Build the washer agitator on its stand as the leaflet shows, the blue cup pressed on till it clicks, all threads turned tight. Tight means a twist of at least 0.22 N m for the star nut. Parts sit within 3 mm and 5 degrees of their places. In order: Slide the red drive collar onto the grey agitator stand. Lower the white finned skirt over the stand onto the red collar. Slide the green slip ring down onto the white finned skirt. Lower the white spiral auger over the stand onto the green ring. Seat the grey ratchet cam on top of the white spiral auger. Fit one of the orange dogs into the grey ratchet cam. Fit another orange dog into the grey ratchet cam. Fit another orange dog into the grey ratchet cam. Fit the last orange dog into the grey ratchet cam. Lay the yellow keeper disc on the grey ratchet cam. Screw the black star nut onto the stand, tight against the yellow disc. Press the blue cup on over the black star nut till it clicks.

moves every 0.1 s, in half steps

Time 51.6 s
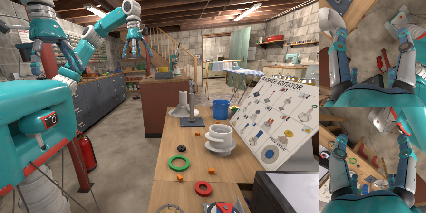C518 R426501360500600500506500600126t500427623i572500623m500572623r428500623e412463291 L472492451500600500495500400126t500573623i573500623m500427623r427500623e408461476

R498498499 L498498499
R497492501e519510501 L498492499e508506512
R496478500e543520506 L496476499e522512526
R497462501e551518511 L497460501e529508530
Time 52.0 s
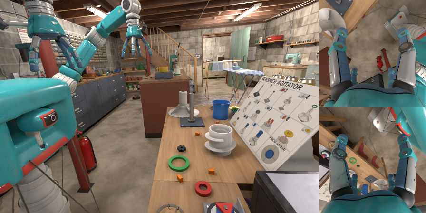C518 R426498360500600500506500600126t500427623i572500623m500572623r428500623e417465292 L471489451500600500495500400126t500573623i573500623m500427623r427500623e410462479

R498448499e547510516 L497448503e531502525
R498444499e538500519 L497444501e533496515
R498450499e530494518 L498448499e523486507
R500458500e526492516 L501458498e509472504
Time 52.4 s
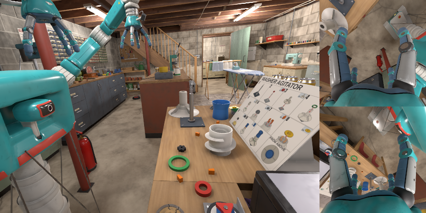C518 R426487360500600500506500600126t500427623i572500623m500572623r428500623e425465295 L471478451500600500495500400126t500573623i573500623m500427623r427500623e417461482

R500470500e523496513 L501470498e500466506
R500486500e516502508
Re507506503
hold
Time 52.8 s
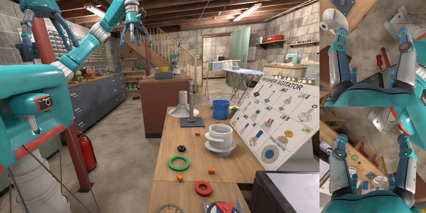C518 R426485360500600500506500600126t500427623i572500623m500572623r428500623e428465297 L472476451499600500495500400126t500573623i573500623m500427623r427500623e417456482

hold
hold
B501500499
B508500490
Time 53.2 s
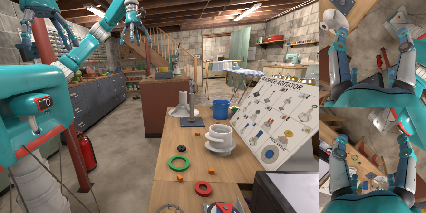C518 R426484360500600500506500600126t500427623i572500623m500572623r428500623e429465297 L472476451500600500495500400126t500573623i573500623m500427623r427500623e417456482

B521500474
R505498498 B534499456
R508500495 L510500495 B544498442
L505498498 B549497434
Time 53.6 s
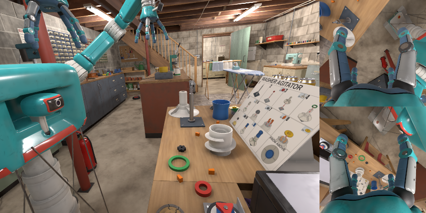C518 R439484349500600500520500598126t500427623i572500623m500572623r428500623e433465288 L497476433500600500482500402126t500573623i573500623m500427623r427500623e442456474

L501498498 B549496438
L499498497 B544494452
B534492472
B519491498
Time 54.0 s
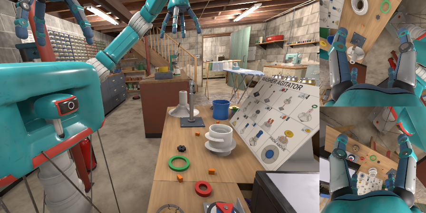C518 R452485335499600500537500593126t500427623i572500623m500572623r428500623e433465275 L523477406499600501464500407126t500573623i573500623m500427623r427500623e479456455

L490494509
hold
L492494503
R507500494
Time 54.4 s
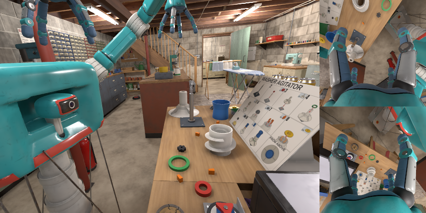C518 R451484337500600500533500594126t500427623i572500623m500572623r428500623e437465276 L520476411500600500468500405126t500573623i573500623m500427623r427500623e476456457

hold
hold
hold
hold
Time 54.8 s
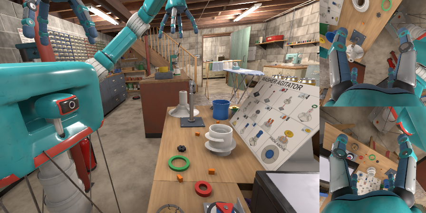C518 R452484337500600500533500594126t500427623i572500623m500572623r428500623e437465276 L520476412500600500468500405126t500573623i573500623m500427623r427500623e476456457

hold
hold
L496514488t500492500i491500500m500509500r509500500e500500500 B500500500
L498536471499498504500t500488500i488500500m500512500r512500500e501500496
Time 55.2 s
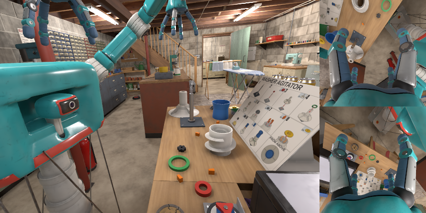C518 R451484337500600500533500594126t500427623i572500623m500572623r428500623e436465276 L520479410499600500468500405123t500568624i568500624m500432624r432500624e476456457

L501556458495492509500t500489500i489500500m500511500r511500500e512508490
L505572446490484515500t500491499i490500499m500510499r510500499e523520485
L508588434487478523500t500494500i489500500m500511500r511500500
L504596427482474525500t500495500i496500500m500504500r504500500
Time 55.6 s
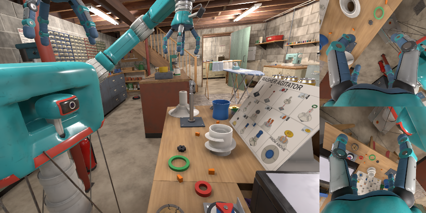C518 R452484337500600500533500594126t500427623i572500623m500572623r428500623e437465276 L522496397486599492481489402098t500557623i555500623m500446623r446500623e481460453

L503600424477470528500t500495500i495500500m500505500r505500500
L506602423473468531500t500498500i498500500m500502500r502500500
R499498502 L508602424472468530500t500493501i480500499m500520499r520500499
L505602425468466528500t500501500i498500500m500502500r502500500
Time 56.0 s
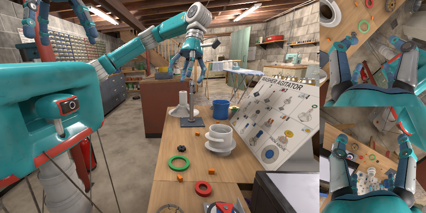C518 R452484337500600500533500594126t500427623i572500623m500572623r428500623e437465276 L523518379470590468509469405083t500552624i545500623m500455623r455500623e490472450

L503602424467466526500t500494500i491500500m500509500r509500500
L502602426465466525500t500499499i507500500m500493500r493500500
L503602424464466523500
L505602425463466518500t500501500
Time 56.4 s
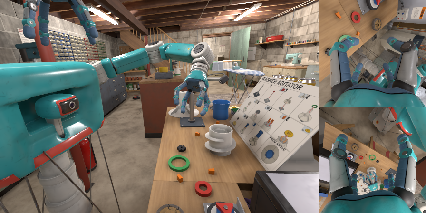C518 R452484337500600500533500594126t500427623i572500623m500572623r428500623e437465276 L524541362467572439539451422085t500550623i548500623m500452623r452500623e496489450

L502604426465468514500e520590493
L504604429465470512500e512594490
L503602430469474509500
L503600435474478507500
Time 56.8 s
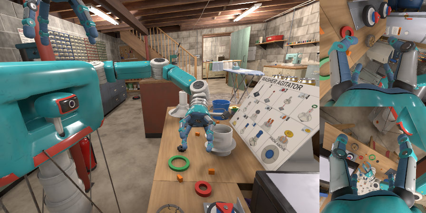C518 R452484337500600500533500594126t500427623i572500623m500572623r428500623e437464276 L525564346476552418558440445087t500551623i550500623m500450623r450500623e499510447

L502588445484486502500
L501572458491492501500
L502550473
L499536485
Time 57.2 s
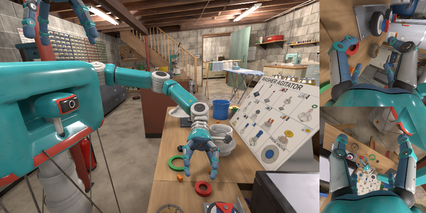C518 R452484337500600500533500594126t500427623i572500623m500572623r428500623e437464276 L525578337479547414561438452087t500551623i550500623m500450623r450500623e498526440

L498516493
hold
hold
hold
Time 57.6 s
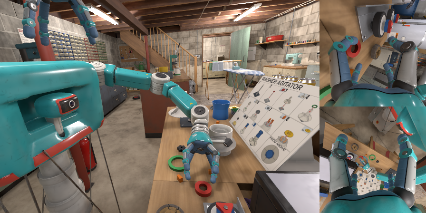C518 R452484337500600500533500594126t500427623i572500623m500572623r428500623e437464276 L525580337480547414561438452087t500551623i550500623m500450623r450500623e498528438

hold
hold
hold
L497494501
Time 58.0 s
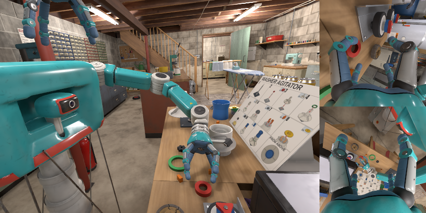C518 R452484337500600500533500594126t500427623i572500623m500572623r428500623e437464276 L525580337480547414561438452087t500551623i550500623m500450623r450500623e498528438

hold
L498494499
hold
hold
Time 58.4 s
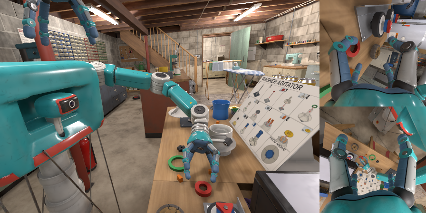C518 R452484337500600500533500594126t500427623i572500623m500572623r428500623e437464276 L525579337480547414561438452087t500551623i550500623m500450623r450500623e498528438

L497490501500474500500
L496482500500446500500
L493478502500434500500
L492482499500430500500
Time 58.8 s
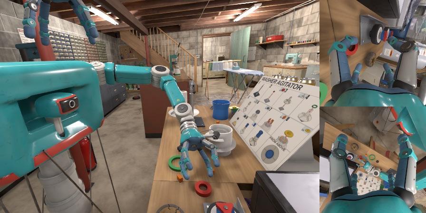C518 R452484338500600500533500594126t500427623i572500623m500572623r428500623e437464276 L525576337513547413575438478087t500551623i550500623m500450623r450500623e499520445

L496490499500428500500e510430468
L499498502500428500500e507458447
L499508504502428501500
L498508499501430498500
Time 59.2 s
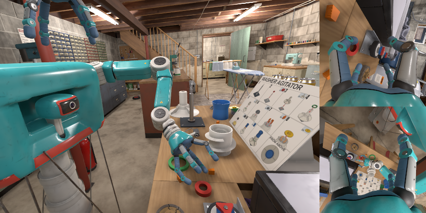C518 R452484337500600500533500594126t500427623i572500623m500572623r428500623e437465276 L526577337555547431576438519087t500551623i550500623m500450623r450500623e501510434

L496514499503438499500
L496516499502448501500
L500508500501470498500
hold
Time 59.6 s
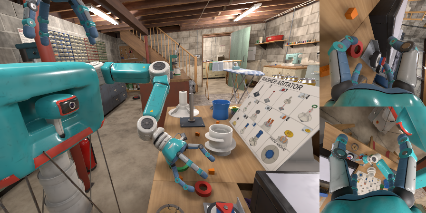C518 R452484337500600500533500594126t500427623i572500623m500572623r428500623e437465276 L526580337574547451567437540087t500551623i550500623m500450623r450500623e499515422

L499496502
L497496501500500500500
hold
hold
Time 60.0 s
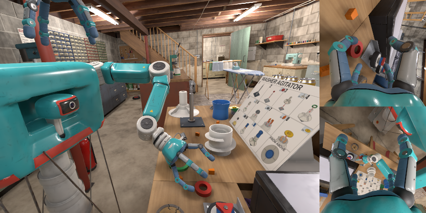C518 R452484337500600500533500594126t500427623i572500623m500572623r428500623e437465276 L526580337574547452567437541087t500551623i550500623m500450623r450500623e499515422

hold
L500500500t500496500i496500500m500504500r504500500
L503502497t500488499i484500499m500516499r516500499
L503506497t500495500i493500500m500507500r507500500
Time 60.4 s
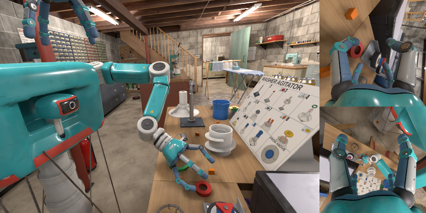C518 R452484337500600500533500594126t500427623i572500623m500572623r428500623e437465276 L526580337574547451567437540073t500544623i542500623m500458623r458500623e499515422

L505506498t500502500i502500500m500498500r498500500
L505506498
L503506497
L501508496
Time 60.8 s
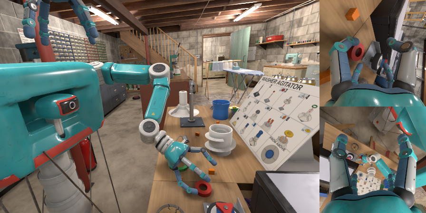C518 R452484337500600500533500594126t500427623i572500623m500572623r428500623e437465276 L528583336574547452567437540082t500548623i547500623m500453623r453500623e499517421

L501508498
L498508499
L497508501
L499508502
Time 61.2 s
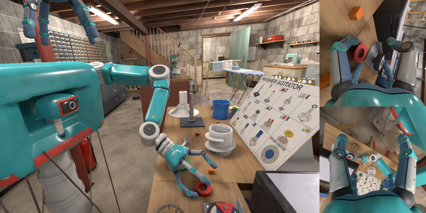C518 R452484337500600500533500594126t500427623i572500623m500572623r428500623e437465276 L528585336574547451567437540082t500548623i548500623m500453623r453500623e499519421

L500508500
L498506499
L497496501m500499500
Li502500500
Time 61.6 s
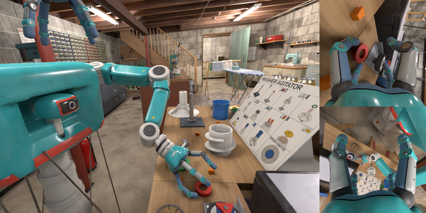C518 R452484337500600500533500594126t500427623i572500623m500572623r428500623e437465276 L528586336574547452567437540082t500548623i547500623m500453623r453500623e499520421

L500496500i503500500m500498500
Li502500500
Lm500499500
Li502500500
hold
L503500497
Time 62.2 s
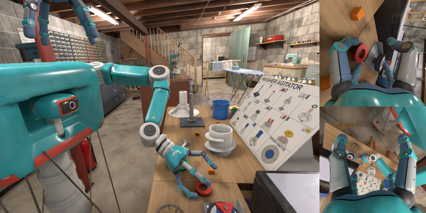C518 R452484337500600500533500594126t500427623i572500623m500572623r428500623e437465276 L528585336574547451567437540083t500548623i547500623m500452623r453500623e499519421

L507502494498498499500
L508504495
L508506497499500502500t500495500i497500500m500504500r504500500
L503508497t500493499i490500499m500510499r510500499
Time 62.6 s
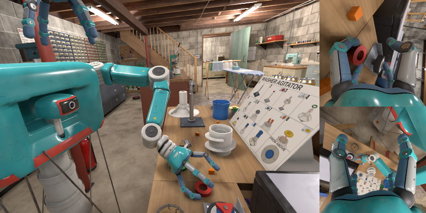C518 R452484337500600500533500594126t500427623i572500623m500572623r428500623e437465276 L530586335574547452567438541078t500546623i544500623m500455623r454500623e499520420

L498508499t500481497i474500495m500527495r528500495
L496508500t500467489i457500482m500544482r545500481
Lt500461481i449500467m500552467r550500468
L497504501t500510503i502500501m500500501r485500504
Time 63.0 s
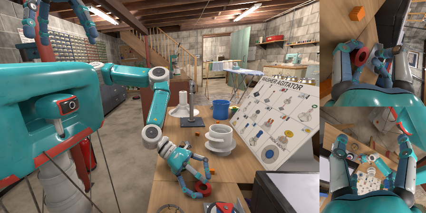C518 R452484337500600500533500594126t500427623i572500623m500572623r428500623e437465276 L529587335574547452567438541035t500510611i536500622m500462622r500500604e498521420

Lt500519509i497500501m500505501r472500514
Li497500502m500506501
Li494500501m500508500
L497504501i493500500m500509500
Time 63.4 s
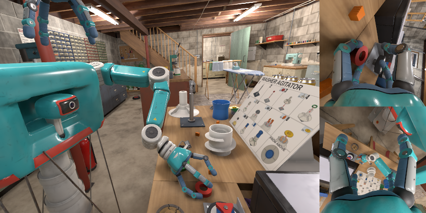C518 R452484337500600500533500594126t500427623i572500623m500572623r428500623e437465276 L529587335574547452567438541059t500533623i538500624m500461624r468500623e498521420

Li492500499m500510499
Lm500511498
Li491500499m500512498
L497502501i490500498m500513497
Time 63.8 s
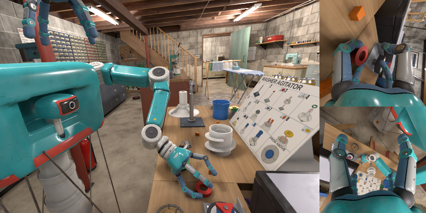C518 R452484337500600500533500594126t500427623i572500623m500572623r428500623e437465276 L529587335574547452567438541059t500533623i538500624m500461624r467500623e498521420

L497486501i489500498m500514497
L498470506500500500500i488500498m500515497
L500456517498498499500m500516496
L499452536500494500500i486500497m500517496
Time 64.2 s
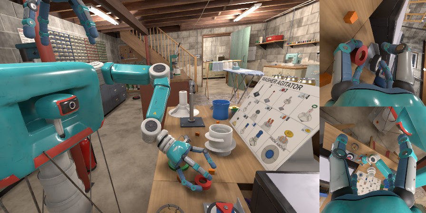C518 R452484337500600500533500594126t500427623i572500623m500572623r428500623e437465276 L529581338574547452566438542058t500533623i539500624m500462624r467500623e499517422

L499444558501486498500i485500496m500517496
L500436573501480498500i484500496m500518496e506448547
L501432588500472500500i483500496
L500428594500466500500i482500495m500519495
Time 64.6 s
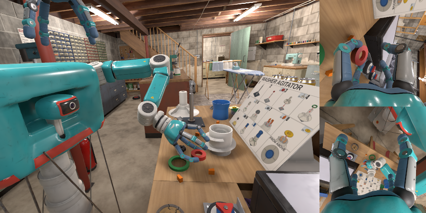C518 R452484337500600500533500594126t500427623i572500623m500572623r428500623e437465276 L530567355581547466558438553058t500533623i539500624m500462624r467500623e500507432

L501428599500462500500i481500495m500520495
L500432601500460500500
L500434601500458500500i480500494m500521494e489456545
L502434601500458500500i479500494m500522494e487458546
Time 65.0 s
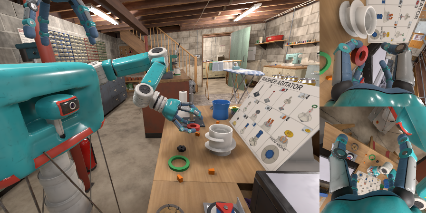C518 R452484337500600500533500594126t500427623i572500623m500572623r428500623e437465276 L530553377588547491540438568058t500533623i538500624m500462624r467500623e499498444

L502436601500456500500i478500494e485462546
L501438603500456500500m500523493e481464544
L501440603500456500500i477500493m500524493
L503440604500458500500i476500493m500525493
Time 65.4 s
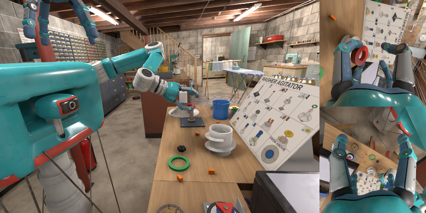C518 R452484337500600500533500594126t500427623i572500623m500572623r428500623e437465276 L531540400586547519516439577058t500533623i538500624m500462624r467500623e495490455

L503442606503460499500m500525492
L503444606503460499500i475500492m500526492
L503448606500464500500i474500492
L503452606500468500500i473500491m500527491e456478565
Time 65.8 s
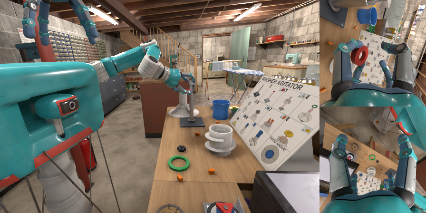C518 R452484337500600500533500594126t500427623i572500623m500572623r428500623e437465276 L532529424577547542495438578058t500533623i538500624m500462624r467500623e488485469

L502458601500472500500m500528491e454482559
L501466592500478500500i472500491e454492559
L503474582500488500500i471500490m500529490e452498559
L500482573e450498554
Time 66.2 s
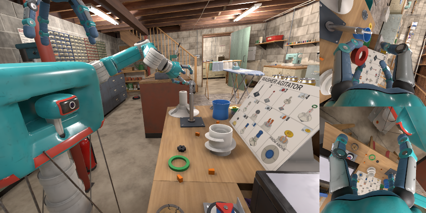C518 R452484337500600500533500594126t500427623i572500623m500572623r428500623e437465276 L533523443571548552485438577058t500533623i538500623m500463624r467500623e478482482

L498488555501498498500i470500489m500530489
L500492534i469500489
L501496515m500531489
Li468500488m500532488
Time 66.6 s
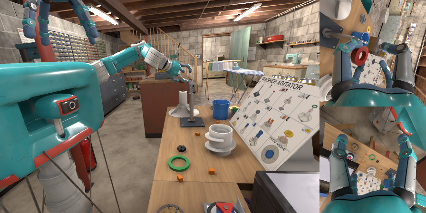C518 R452484337500600500533500594126t500427623i572500623m500572623r428500623e437465276 L533522450571547552484438577058t500533623i538500623m500463624r467500623e471482488

hold
Li467500488m500533488
Li466500487m500533487
Lm500534487
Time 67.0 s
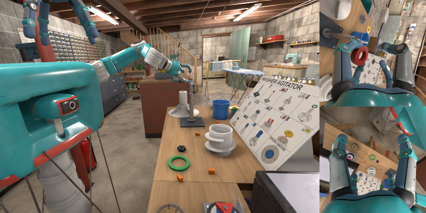C518 R452484337500600500533500594126t500427623i572500623m500572623r428500623e437465276 L533522450571547553484438577058t500533623i538500623m500463624r467500623e471482488

Li465500487
Li465500486m500535486
L501498503i464500486
L517498517m500536485
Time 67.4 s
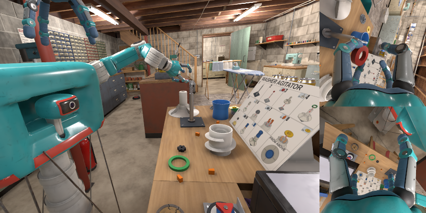C518 R452484337500600500533500594126t500427623i572500623m500572623r428500623e437465276 L533522450571547553484438577058t500533623i537500623m500463624r467500623e471482488

L534500530501500503500i463500485
L543502538m500537484
L543502538i462500484
L534508530
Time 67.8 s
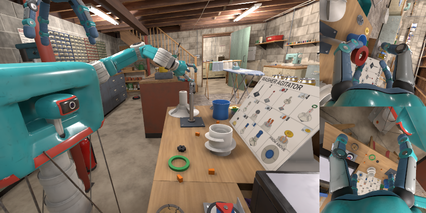C518 R452484337500600500533500594126t500427623i572500623m500572623r428500623e437465276 L543523458570547553484438577058t500533623i537500623m500463623r467500623e469484491

L519518518499500502500m500538483
L507526509
L501534503
L498546499
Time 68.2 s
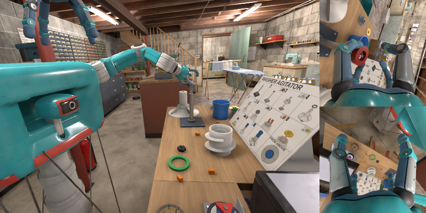C518 R452484337500600500533500594126t500427623i572500623m500572623r428500623e437465276 L544530460570548553485438577058t500533623i537500623m500463623r467500623e470486491

L498552499
L498544499
L498530499i462500483
L498522499
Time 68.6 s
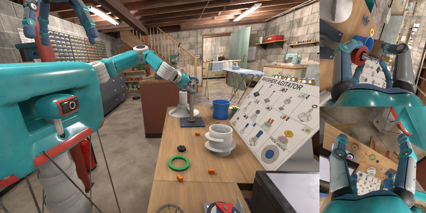C518 R452484337500600500533500594126t500427623i572500623m500572623r428500623e437465276 L544539459570548553485438577058t500533623i537500623m500463623r467500623e473489490

L497518501
L497518501
L497524501
L497540501e512506492
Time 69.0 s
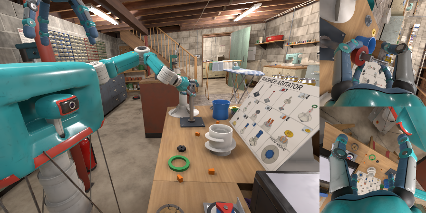C518 R452484337500600500533500594126t500427623i572500623m500572623r428500623e437465276 L544545460570548553485438577058t500533623i537500623m500463623r467500623e474490489

L498556499
L498566499
L497572501
L497574501
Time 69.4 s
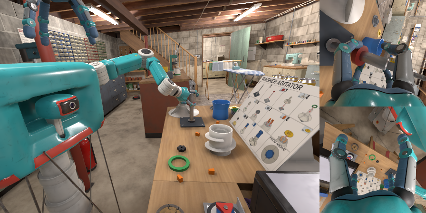C518 R452484337500600500533500594126t500427623i572500623m500572623r428500623e437465276 L544560460570548553485437577058t500533623i537500623m500463623r467500623e478495486

L498574499
L498574499
L498572499
L498560499
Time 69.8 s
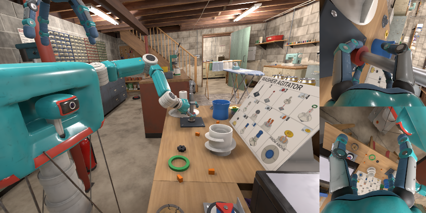C518 R452484337500600500533500594126t500427623i572500623m500572623r428500623e437465276 L544576460570548553485437576058t500533623i537500623m500463623r467500623e483504483

L498546499
L498530499
L497516501e508504490
L498504499e505498493
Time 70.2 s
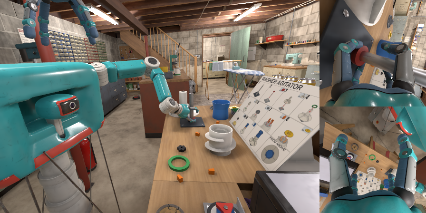C518 R452484337500600500533500594126t500427623i572500623m500572623r428500623e437465276 L544582460570548553485437576058t500533623i537500623m500463623r467500623e485508480

L498498499
hold
hold
Lt500506500i467500486m500533486r494500500
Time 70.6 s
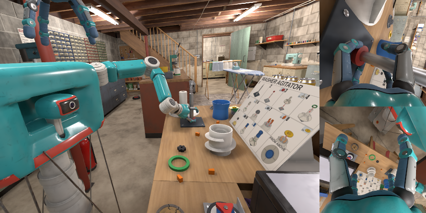C518 R452484337500600500533500594126t500427623i572500623m500572623r428500623e437465276 L544582460570548553485437576058t500534623i537500623m500463623r466500623e486508480

Li468500486m500532486r493500500
Lr494500500
Li469500487m500531487
Lt500501500
